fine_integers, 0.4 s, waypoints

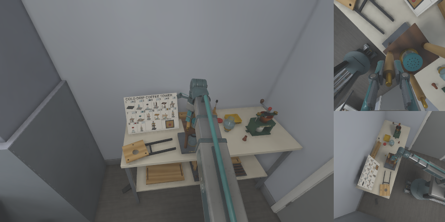R 680 -49 320, 6 8 -99, 77 -64 0, 21. Camera 40 160 921, 76 -9 -64, -11 -99 0
67987,-4870,31964,-28023,-13070,-1436,2062

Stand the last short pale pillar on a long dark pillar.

67898,-4855,31425,-28006,-13069,-1414,1088
